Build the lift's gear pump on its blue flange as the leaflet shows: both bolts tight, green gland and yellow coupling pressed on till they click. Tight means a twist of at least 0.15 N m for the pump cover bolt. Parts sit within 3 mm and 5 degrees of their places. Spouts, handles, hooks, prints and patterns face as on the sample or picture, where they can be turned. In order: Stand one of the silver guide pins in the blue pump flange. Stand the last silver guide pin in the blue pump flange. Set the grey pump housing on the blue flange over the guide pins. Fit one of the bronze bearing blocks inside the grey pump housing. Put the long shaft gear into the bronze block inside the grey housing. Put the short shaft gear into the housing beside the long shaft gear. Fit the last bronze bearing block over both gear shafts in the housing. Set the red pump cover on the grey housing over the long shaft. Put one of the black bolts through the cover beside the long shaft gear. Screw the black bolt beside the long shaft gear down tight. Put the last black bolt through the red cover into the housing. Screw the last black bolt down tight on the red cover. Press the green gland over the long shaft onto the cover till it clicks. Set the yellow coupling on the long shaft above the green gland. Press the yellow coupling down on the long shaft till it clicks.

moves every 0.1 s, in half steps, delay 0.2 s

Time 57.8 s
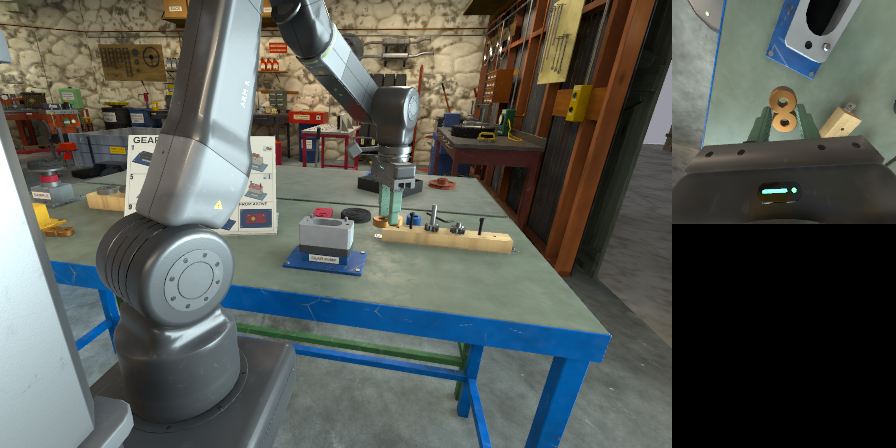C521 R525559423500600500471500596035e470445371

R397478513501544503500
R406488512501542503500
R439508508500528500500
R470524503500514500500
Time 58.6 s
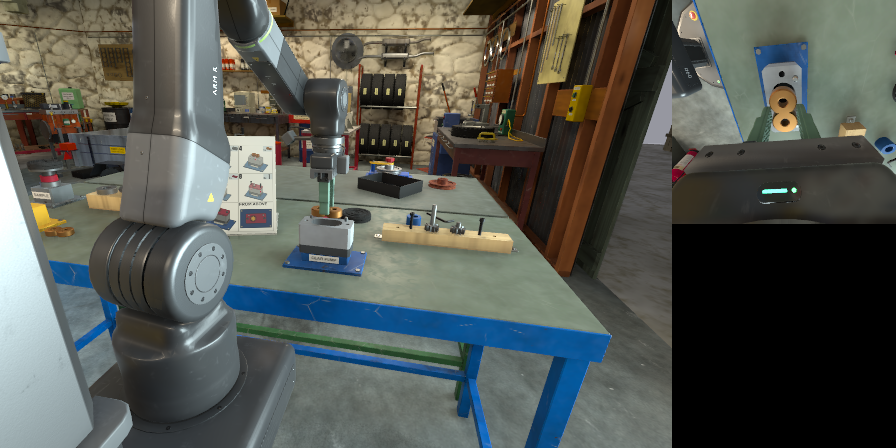C521 R494557426500600500518500598035e456441364

hold
hold
R503500499
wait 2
R498498499
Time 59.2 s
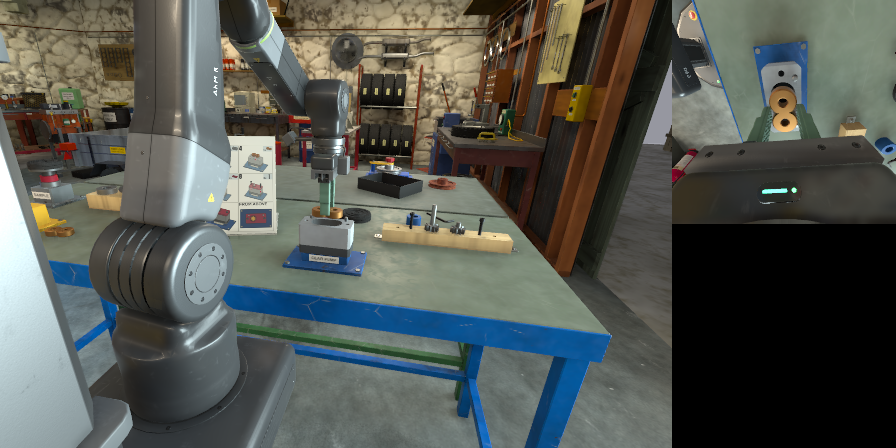C521 R494558426500600500518500598035e456441364

hold
R498500499
R498510499
R496518499499502502500
R499520497
R499516497
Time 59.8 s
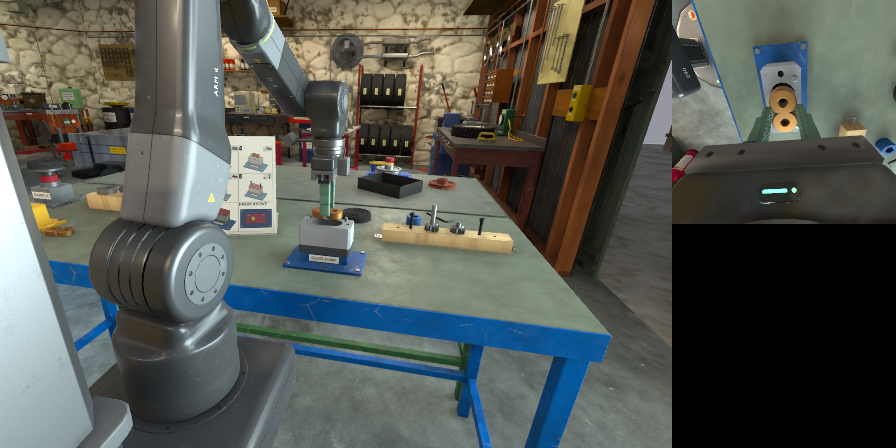C521 R494559427500600500518500598035e457442365

R499514497
R498512499
hold
hold
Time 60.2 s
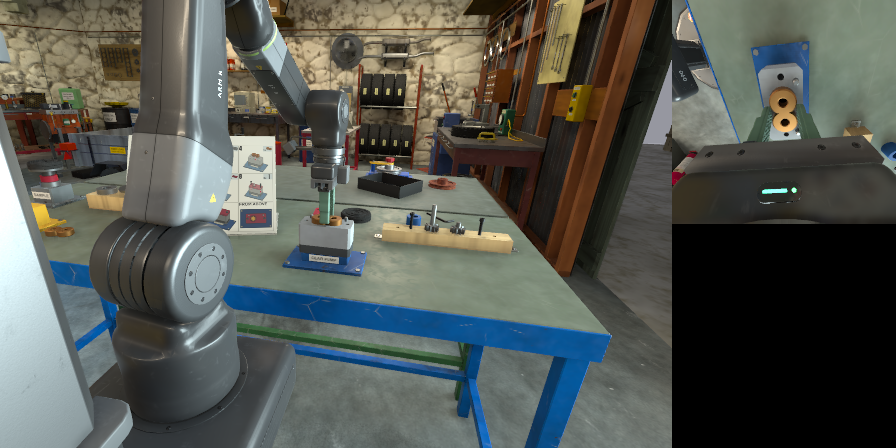C521 R494563426499600500519500598035e458442368

hold
R499500497502500501513
hold
hold
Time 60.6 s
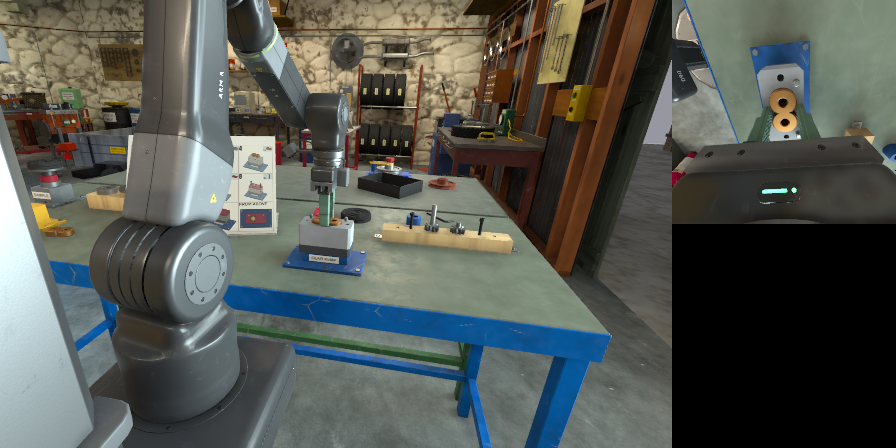C521 R494564426499600500519500598035e458443369

hold
hold
R500500500
hold
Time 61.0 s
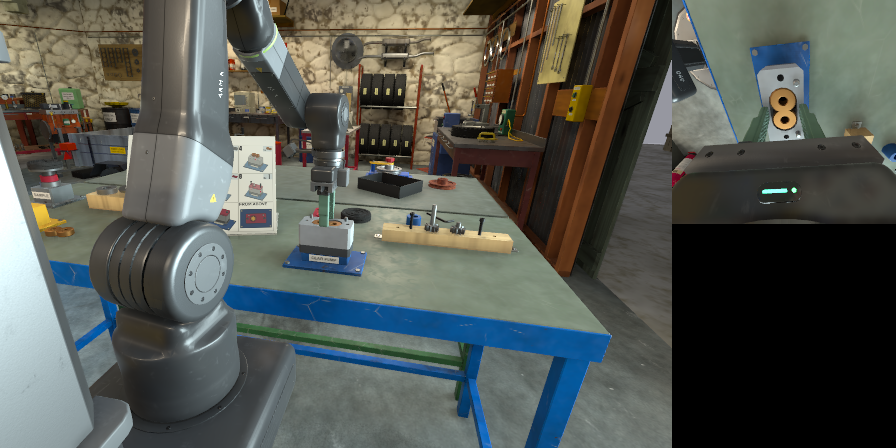C521 R494564426499600500519500598048e458443368

hold
hold
R509498497500500500482
R520496496500500500460
R516496495500500500460
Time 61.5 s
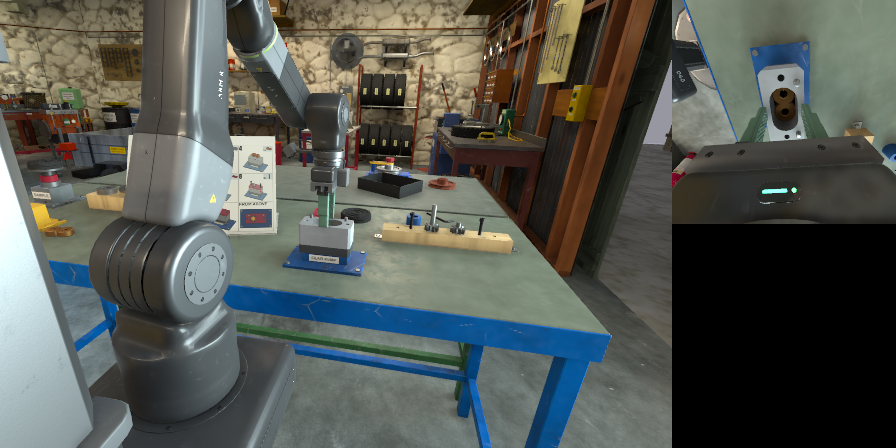C521 R494564426499600500519500598048e458443368

R506498495500500500460
R499500497500500500460
R498500499500500500477
hold
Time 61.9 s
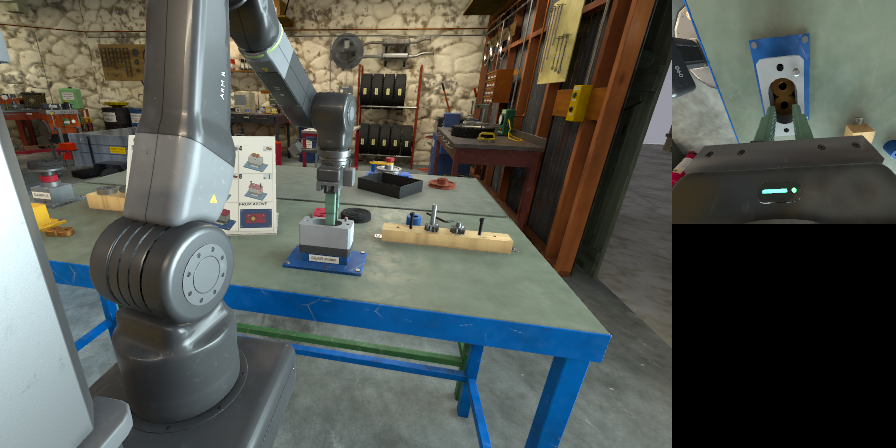C521 R497563426499600500519500598012e459443368

hold
hold
R499502497
R501516498
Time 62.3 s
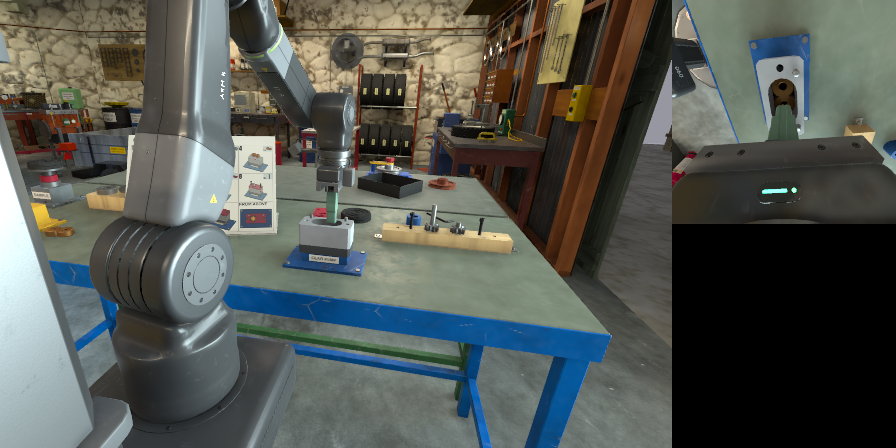C521 R497563426499600500519500598000e459443369

R500532500
R500534500
R498528499
R499522497
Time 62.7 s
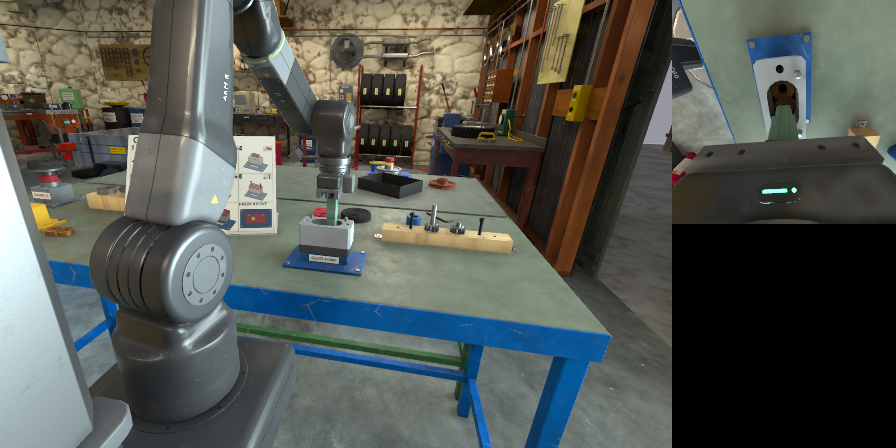C521 R497568426499600500519500598000e460444371

R498518499
hold
hold
R501482498
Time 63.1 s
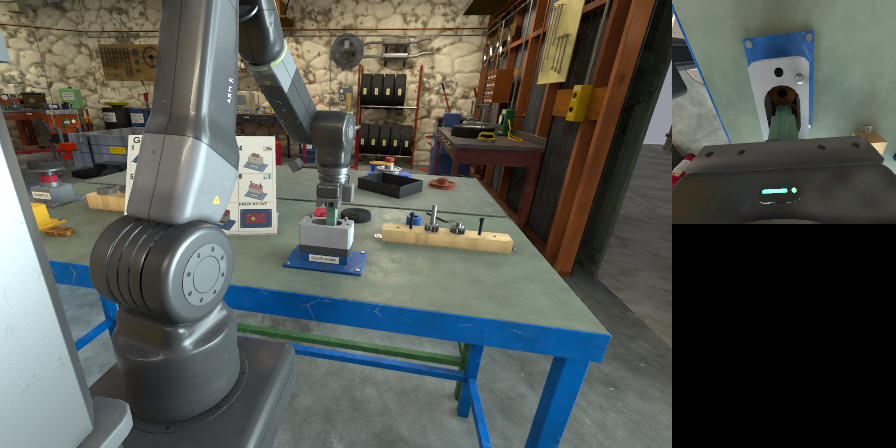C521 R496572426499600500519500598000e461445375

R501454498
R500422500
R504408501500506500510
R527414513503522505507
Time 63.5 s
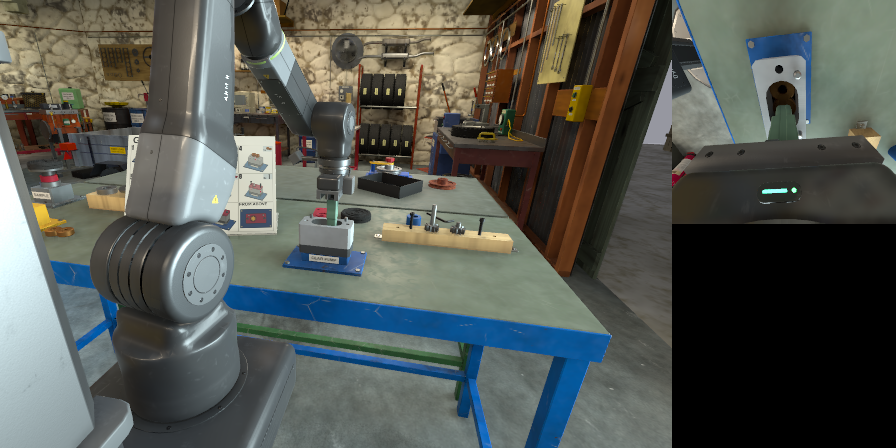C521 R497566426499600500519500598000e460444371

R554434528505540512510
R576466539505556516500
R585490544509562518513
R588502547512564516500
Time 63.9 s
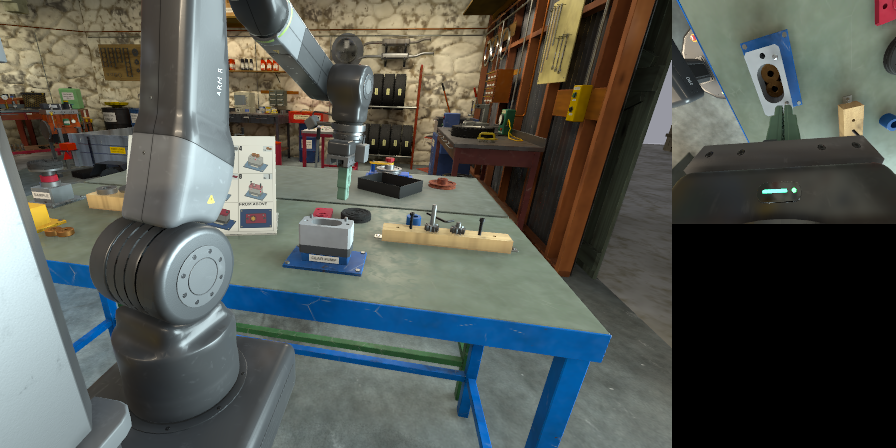C521 R504549430494600503539499592004e460442364

R590502548514566515505
R590502548515566513500
R592500548517566512505
R592498548518566508500
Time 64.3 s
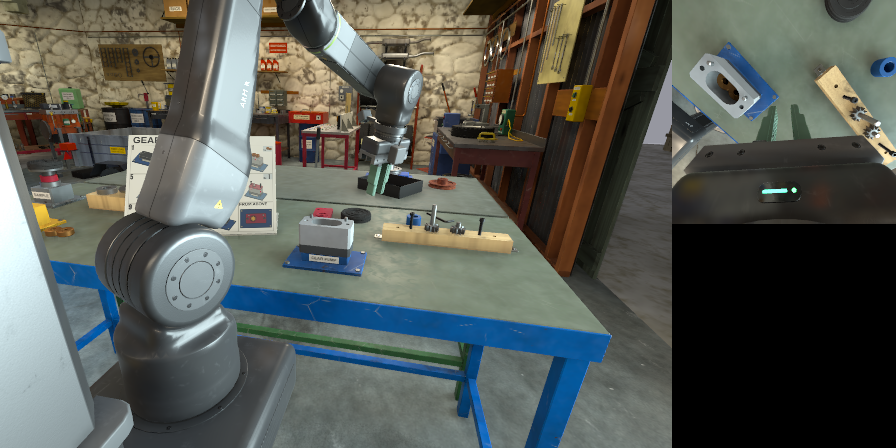C521 R524550440486598517578500563019e471446373

R594498547519566506505
R594500547520564502500
R594502547521564500504
R589506543520562498500
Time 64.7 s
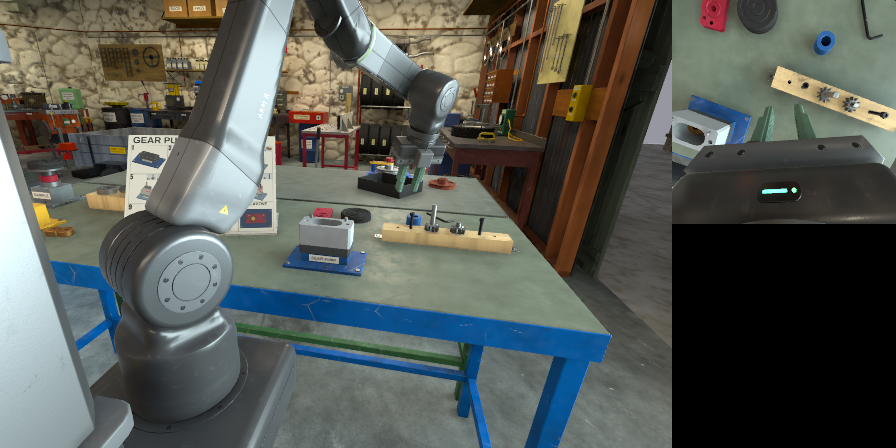C521 R544550451492593535598501519029e482451378

R580512538518556497500
R553524525512536495500
R524530512506518495500
R504520501
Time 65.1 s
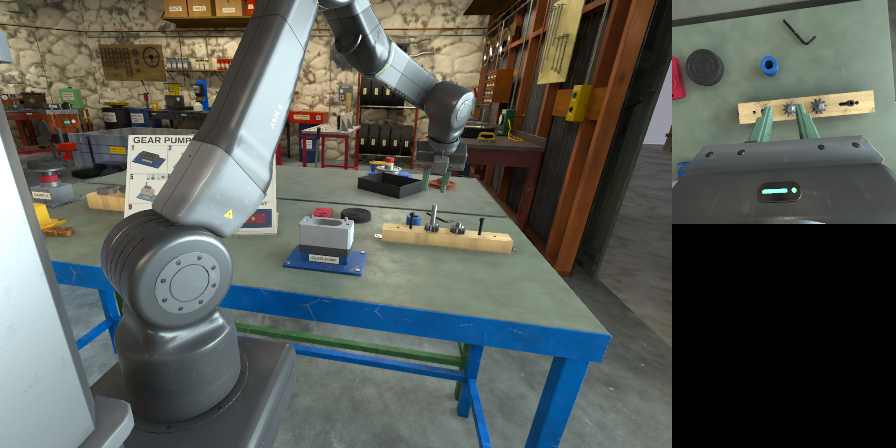C521 R563552460510588546597501477033e489456383

hold
hold
R496498499
hold
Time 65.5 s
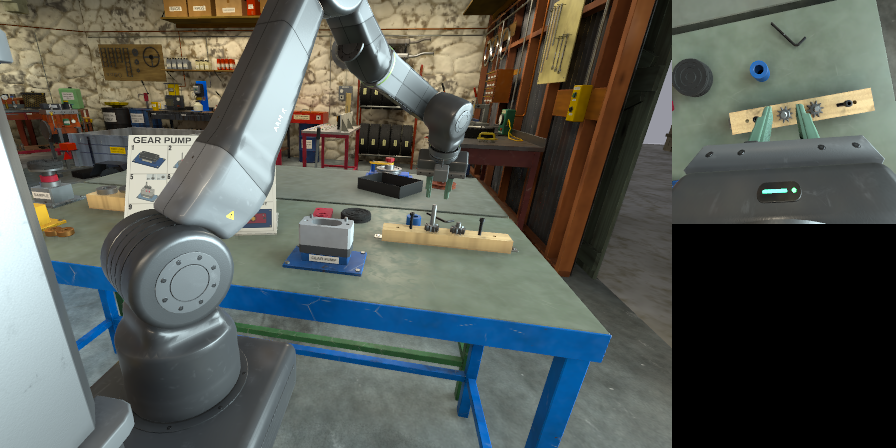C521 R565556461513587547596500472033e491458385

hold
hold
R494498498
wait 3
R497510497
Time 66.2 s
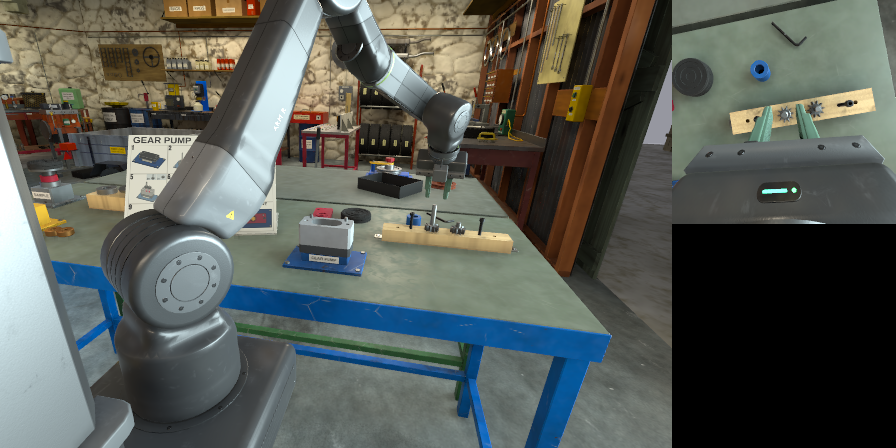C521 R564556461513587547596500473033e491458385

R497524497
R497536497
R497536497
R497530497
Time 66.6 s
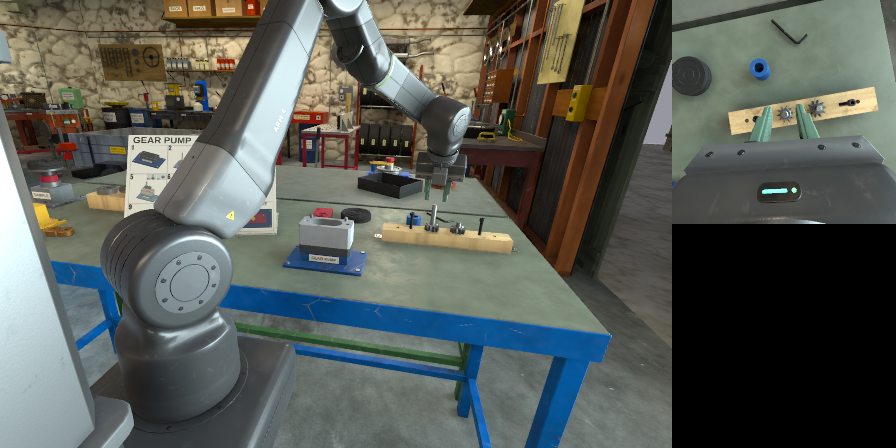C521 R564559461513587547596500473033e492459386

R497524497
R498512499
R498502499
hold
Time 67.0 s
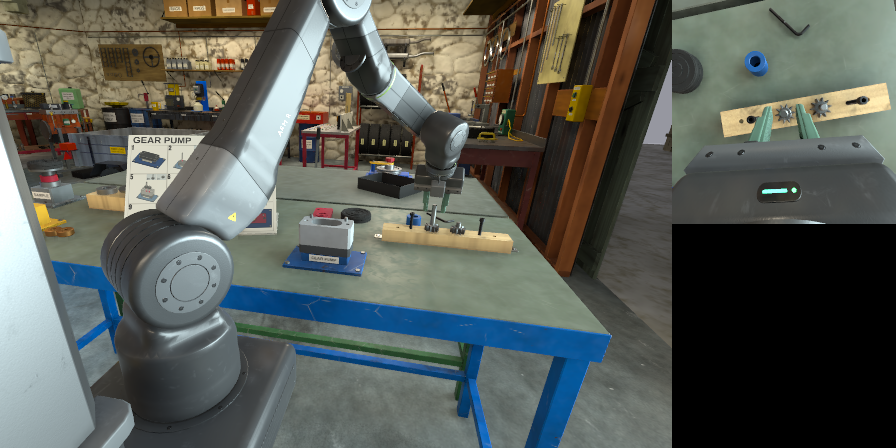C521 R564566460513587547596500473033e494461388

R497498497500500500467
hold
R498498499
hold
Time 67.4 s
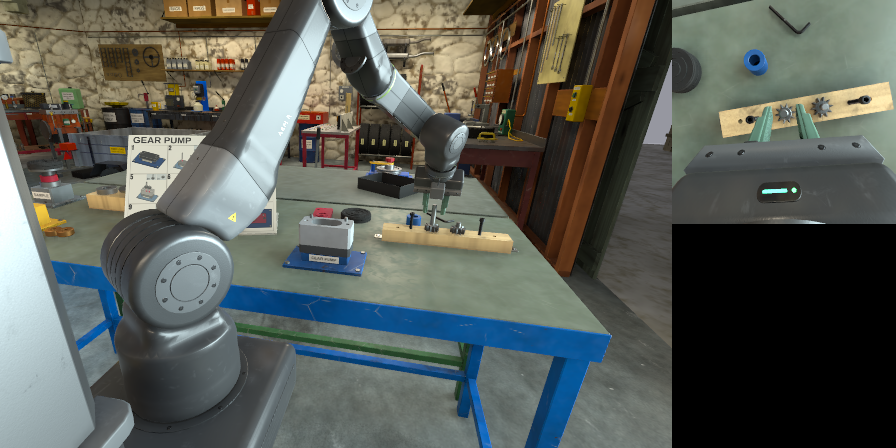C521 R564567460513587547596500473031e494461388

hold
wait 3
R499472497
R495446496
R476422488503494499500
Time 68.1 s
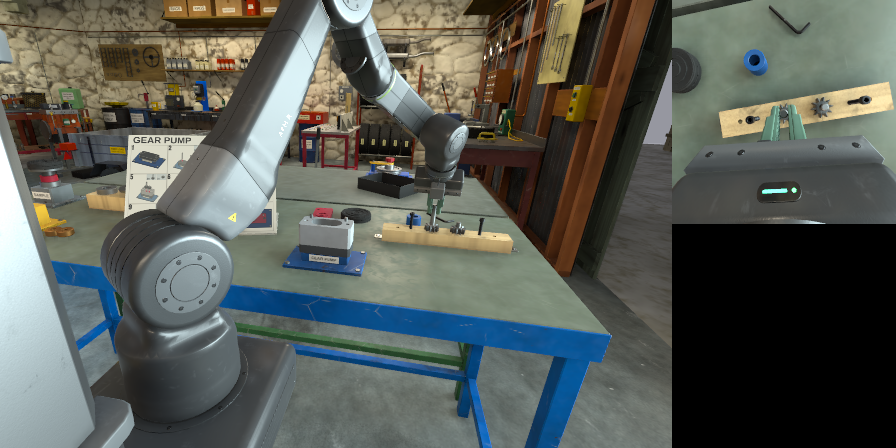C521 R564567460513587547596500473011e494462388

R452420478502488501500
R425434466500482500500
R404458459500478500500
R394474456500474500500
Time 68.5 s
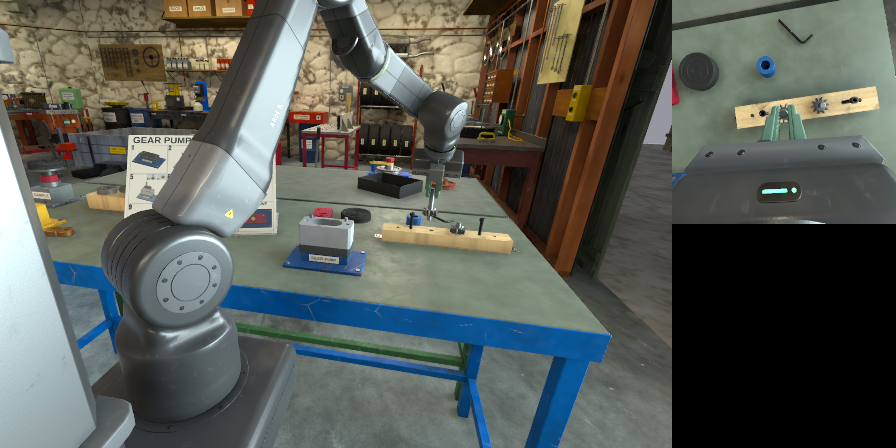C521 R559553458511587548597500477011e487455382

R393478453500474500500
R394480451500474500500
R392478451500474500500
R392478451500472500500
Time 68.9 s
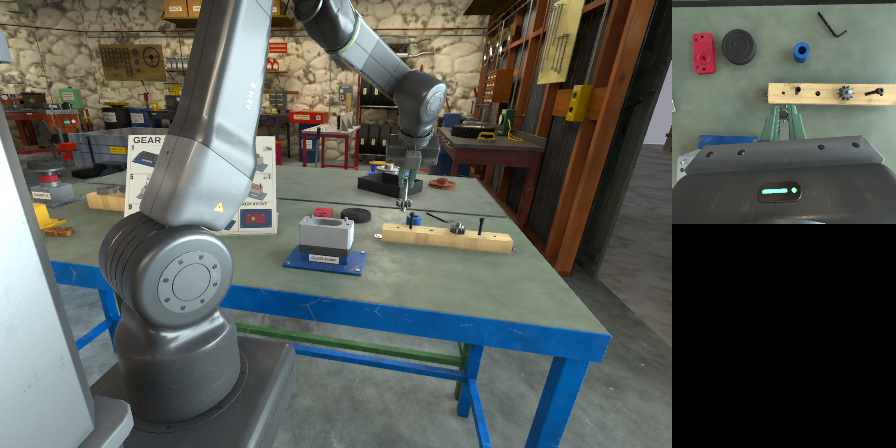C521 R538547449503587549600500494011e475446370

R391478453499472502500
R393480453499474502500
R394480451500474500500
R398486453500474500500
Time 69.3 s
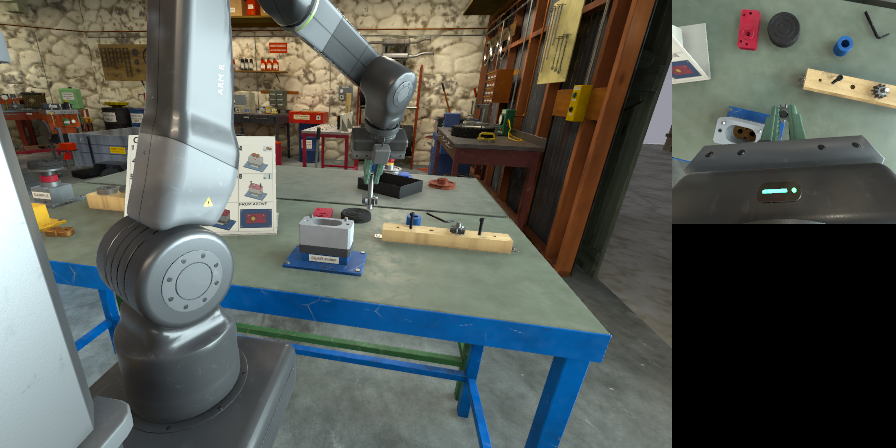C521 R516542439494587549599500513011e462440357

R406494458500476500500
R437514474499484502500
R469528486499492502500
R490524497
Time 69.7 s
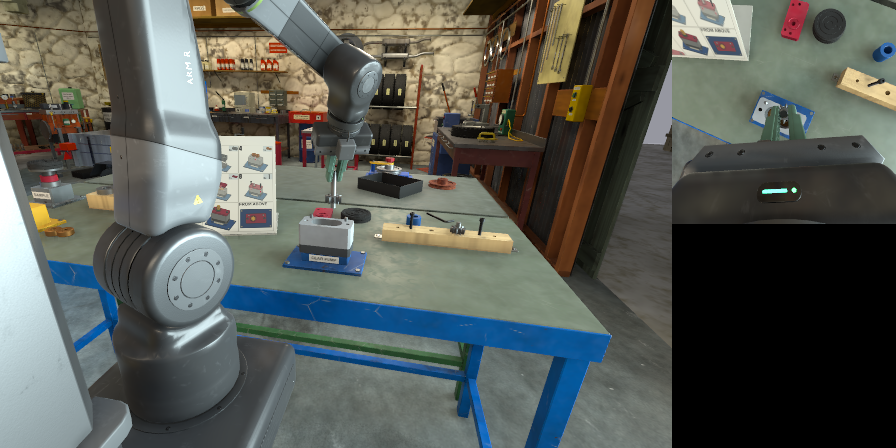C521 R495540430485587547595499531011e451438343

hold
hold
hold
hold
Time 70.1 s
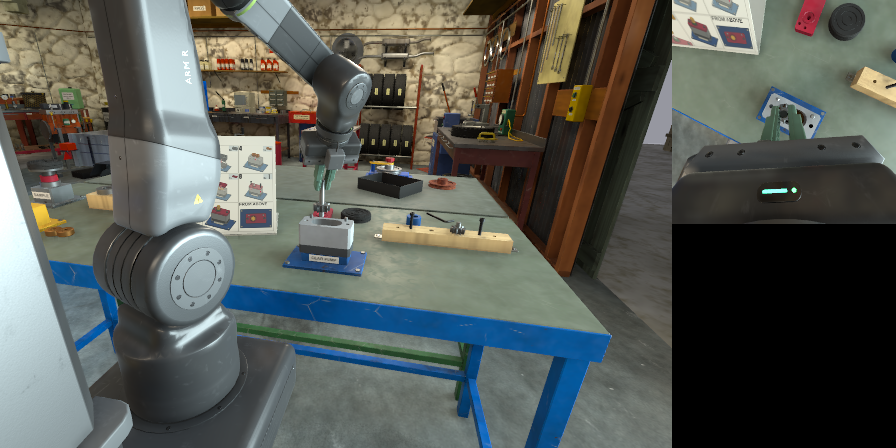C521 R491544428483587546594500534011e451438344

hold
R502500501
hold
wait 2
R501518498
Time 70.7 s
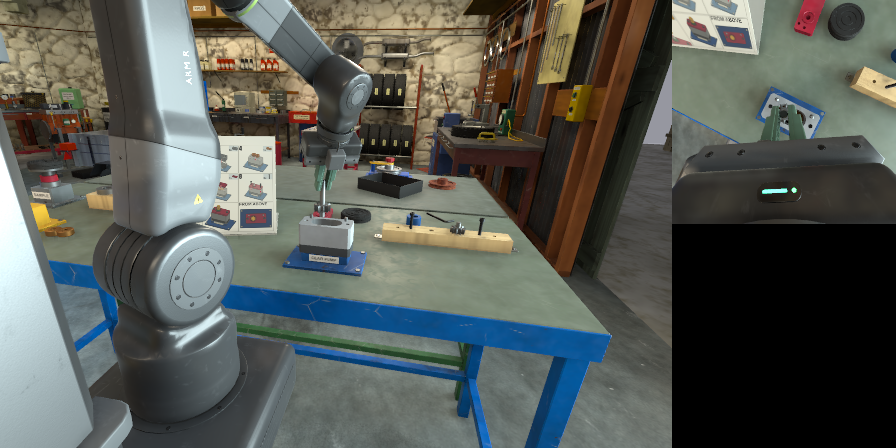C521 R491544428483587546594500534011e451438344

R501538498
R499538497500502500500
R497526497
R494516500
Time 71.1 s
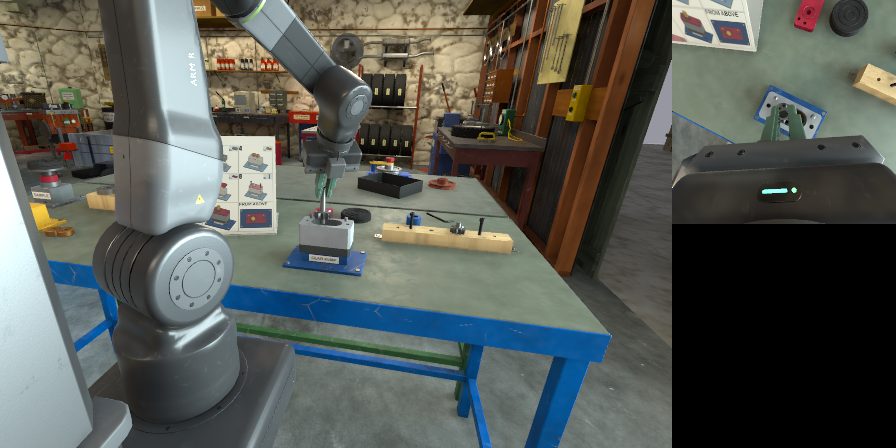C521 R491550428483587546594500534011e453438347

R491512501
R494512500
R496514499
R498516499
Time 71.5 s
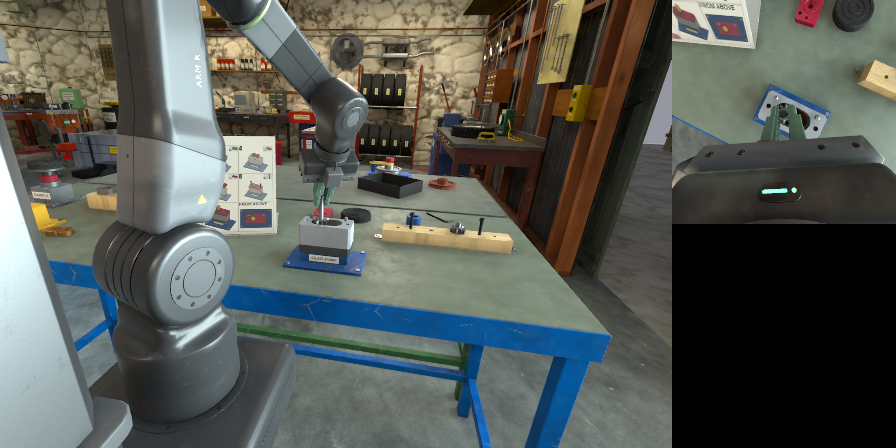C521 R490553428483587546594500534011e454439349

R500518500
R501518498
R499516497
hold
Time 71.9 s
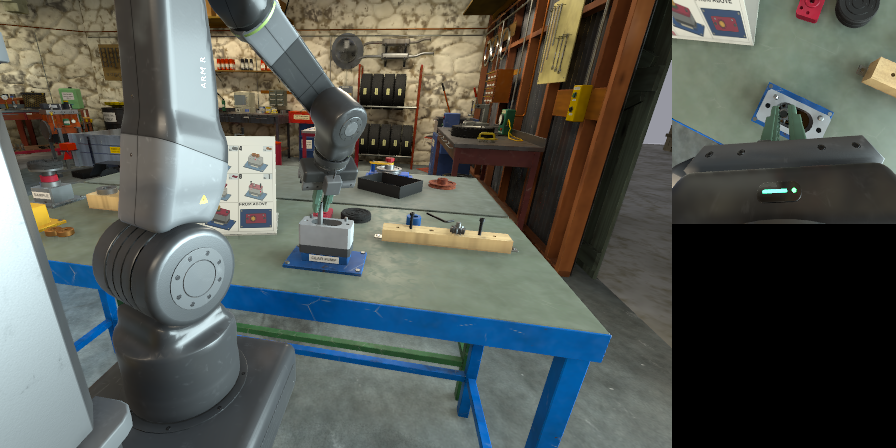C521 R490557428483587546594500534011e456439352

R498502499
hold
hold
R500502500500500500517
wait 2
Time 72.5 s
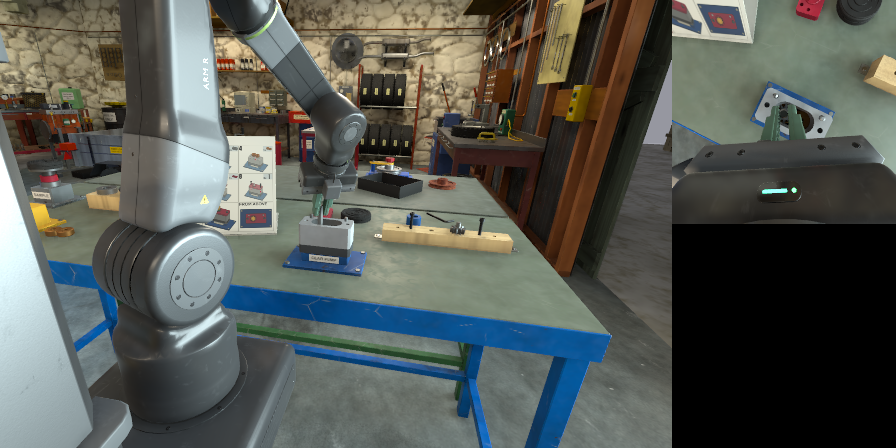C521 R490559428484587546594500534011e457439353

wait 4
R498500499
hold
hold
hold
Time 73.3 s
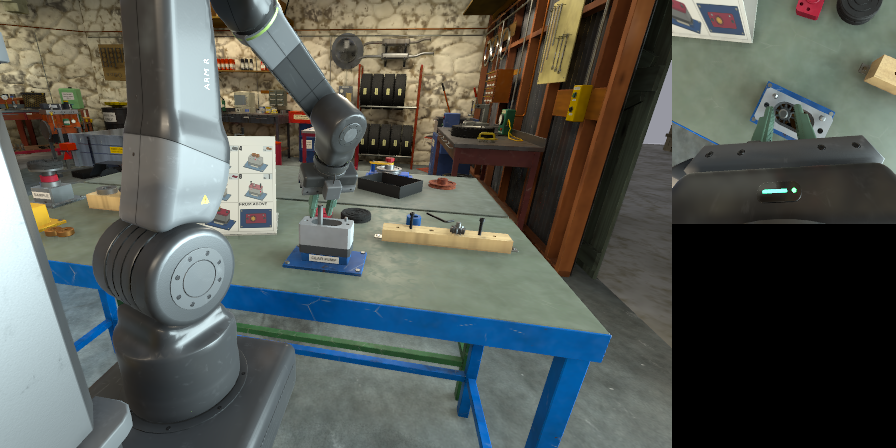C521 R490559428483587546594500534028e457439354

R501476498
R503450499
R510426503498496499500
R527420509494492498500
R557450518491486495500
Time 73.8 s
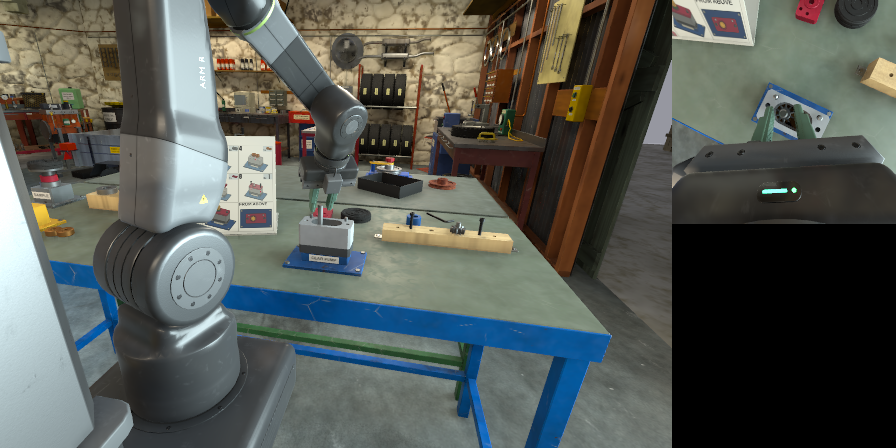C521 R490554428483587546594500534028e455439350

R585488529487480494500
R600514534485476493500
R603522533485476493500
R599524532486476491500
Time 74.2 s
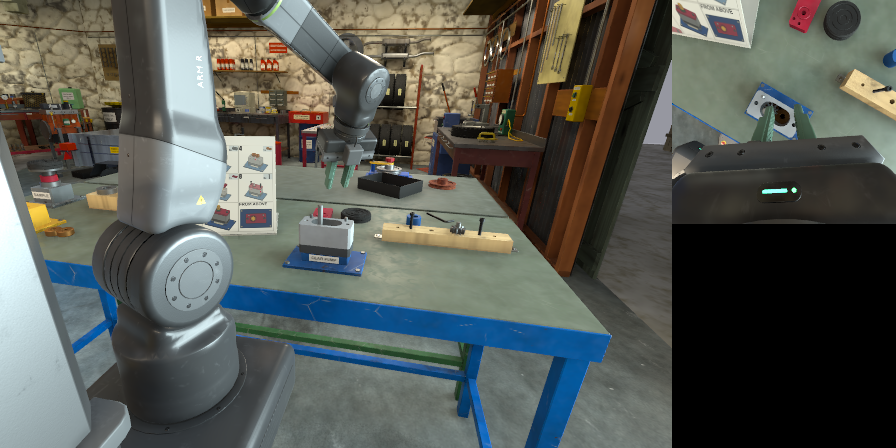C521 R501544432482590539590500543028e457439353

R599524532487478489503
R599522532487478489500
R599522532487476488500
R599522532487476488500
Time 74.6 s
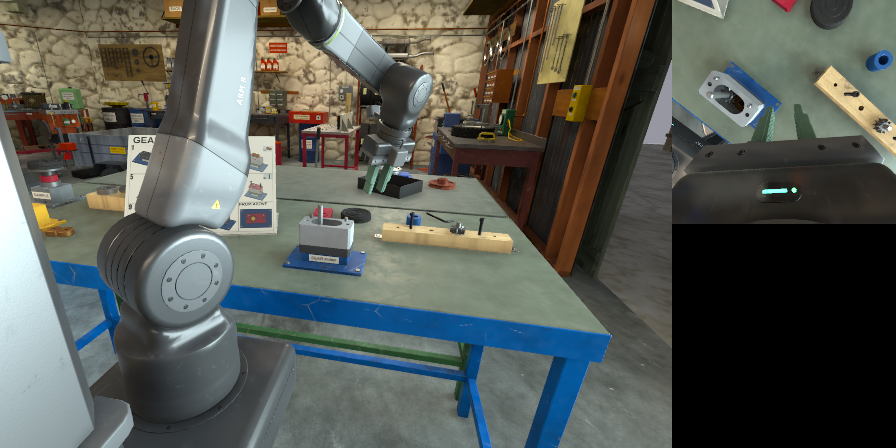C521 R523549439481595525581500558028e473446371

R600522530489476488500
R602520530490476486500
R601520532490478486500
R599520532490478486500
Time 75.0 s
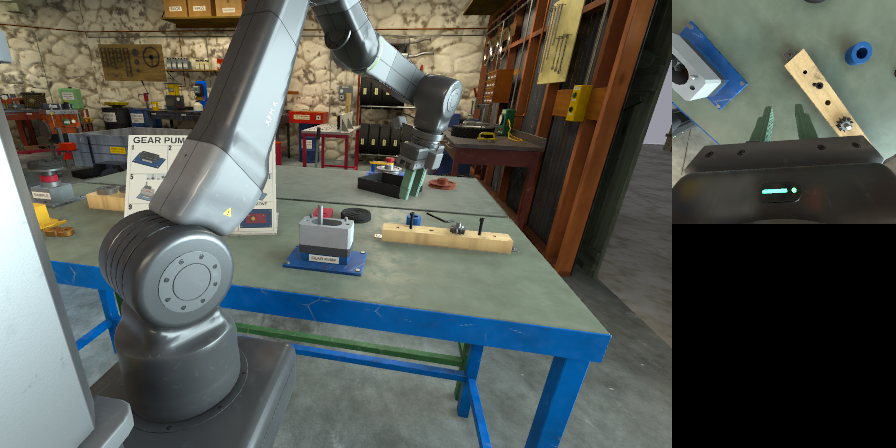C521 R545554446485598513570501572031e488457385

R599522532492476485500
R593526530492478485500
R580532526494482487500
R551536516497488491500
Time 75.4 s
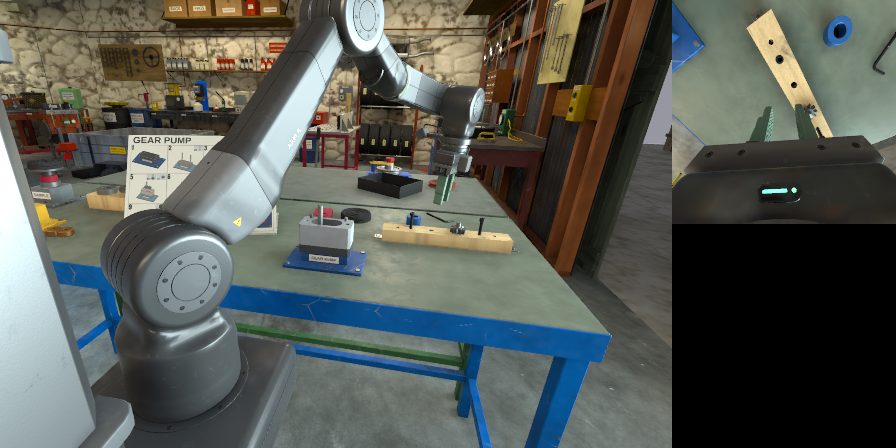C521 R567558453494600504556500583031e500471397

R523534507499494496500
R504520499
R499508497501500498500
hold
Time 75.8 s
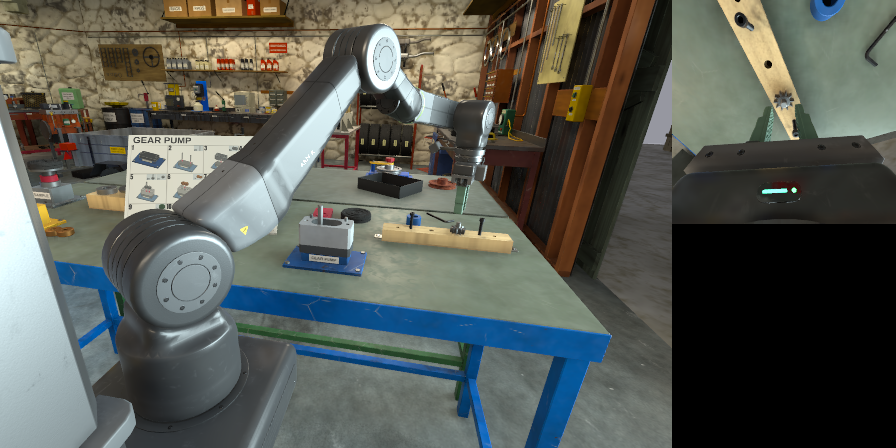C521 R579566457499600500548500588031e508483403

hold
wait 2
R496496499
hold
R496496499
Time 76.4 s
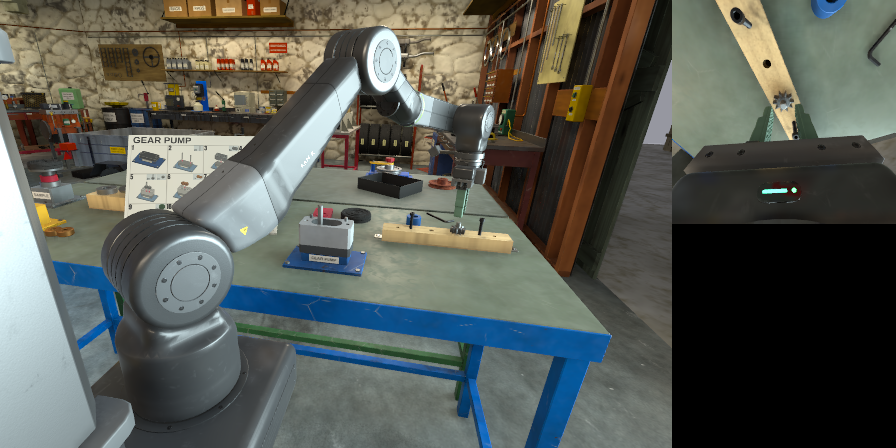C521 R580567457500600500548500588031e508483403

hold
hold
R497514497
R497532497
R497538497
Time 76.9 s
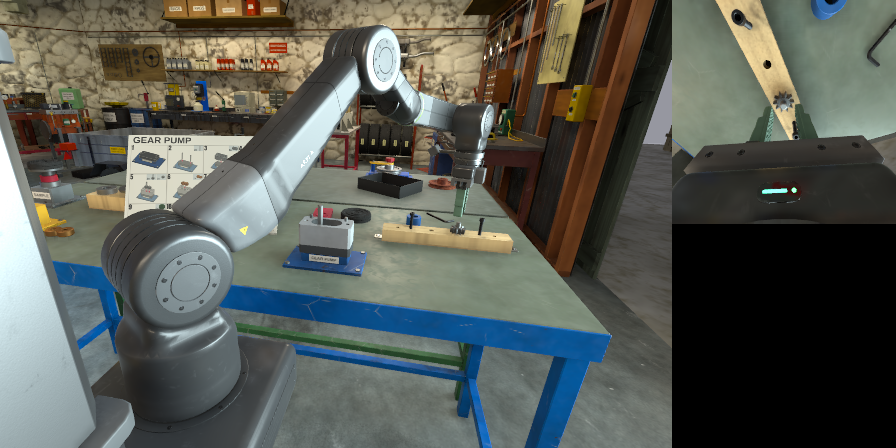C521 R579567457500600500548500588031e508483403

R497532497
R496518499
hold
hold
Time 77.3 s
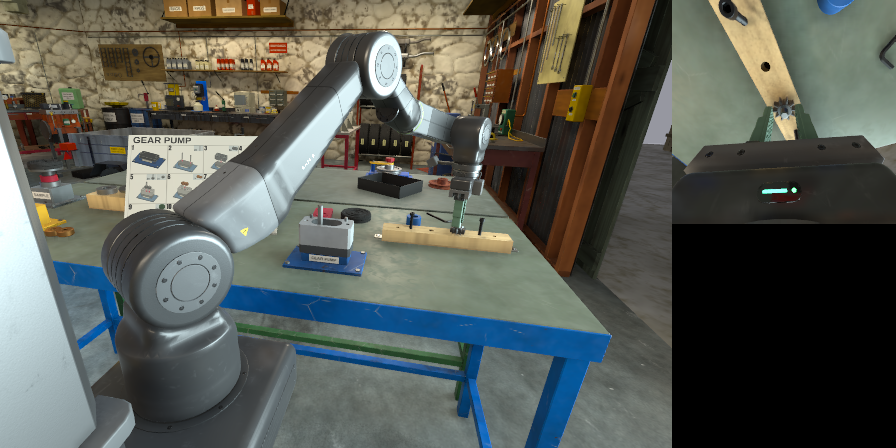C521 R579575457500600500548500588031e509485404

R499498497500500500469
hold
hold
hold
hold
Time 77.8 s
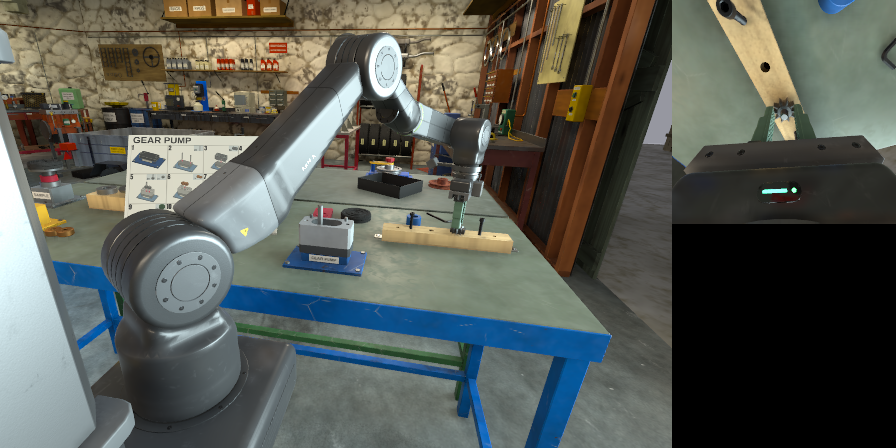C521 R579575457500600500548500588016e509485404

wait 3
R496472499
R494446498
R478424491500496500500
R455420482500490500500
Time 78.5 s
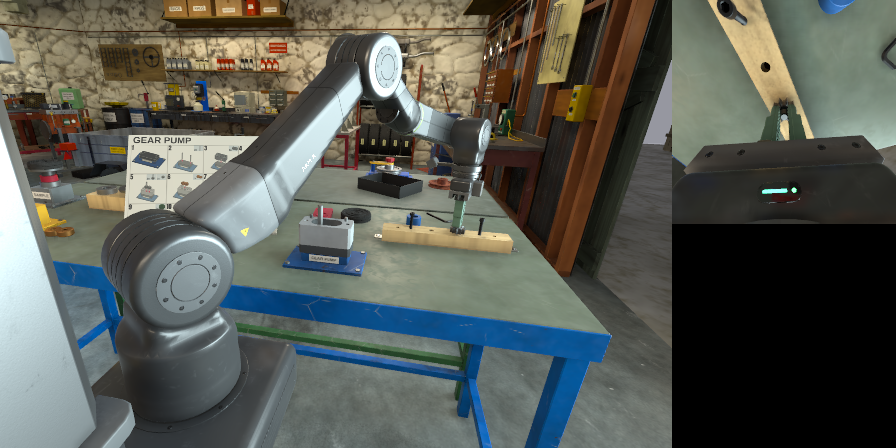C521 R579574457500600500548500588011e508485404

R427436473500484500500
R407460464500480500500
R397476461500480500500
R395480460500480500500
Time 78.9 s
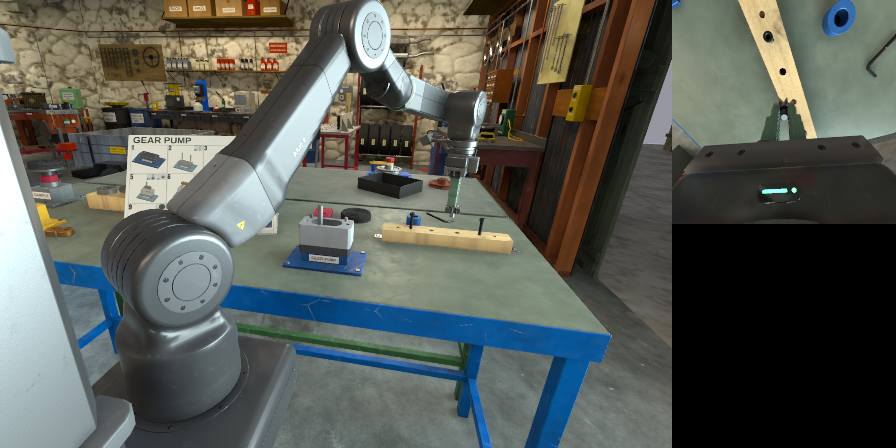C521 R571559454500600500542500591011e500473398

R395480460500478500500
R395480460499478502500
R396480458499478502500
R395482460500478500500
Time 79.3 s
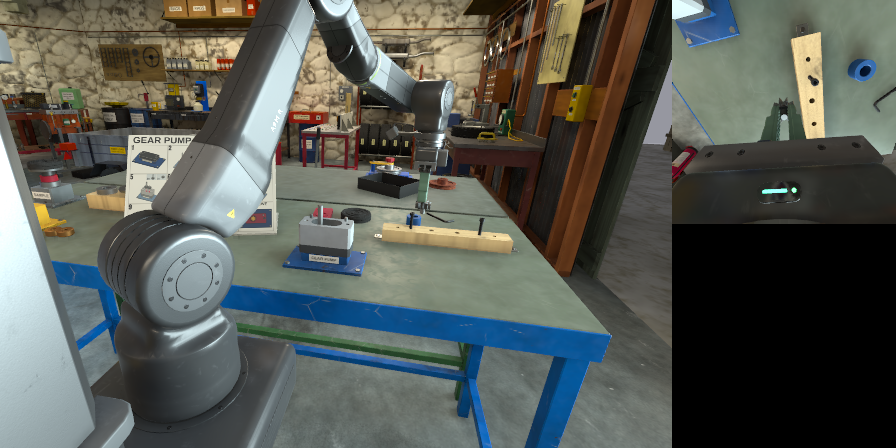C521 R549555445501600500527499596011e485458388

R395480460500478500500
R395480460500480500500
R397480461499480502500
R397482461499478502500
